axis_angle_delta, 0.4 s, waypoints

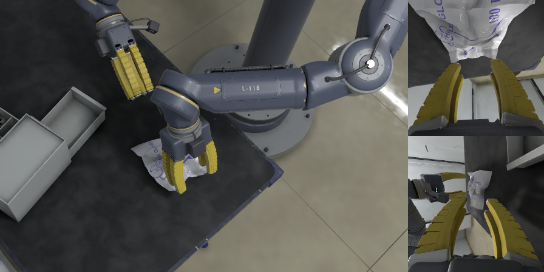R 662 17 84, 28 86 -42, -13 -40 -91, 41. L 710 230 54, 7 35 -93, -98 19 0, 61. Camera 1103 449 1115, -40 -22 -89, -68 73 12

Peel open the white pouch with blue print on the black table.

right position: 0.0 0.0 0.0; gripper: 4.0
left position: -0.1 -0.8 -3.8; rotation: 0.92 -0.19 -0.35 3.3; gripper: 4.5
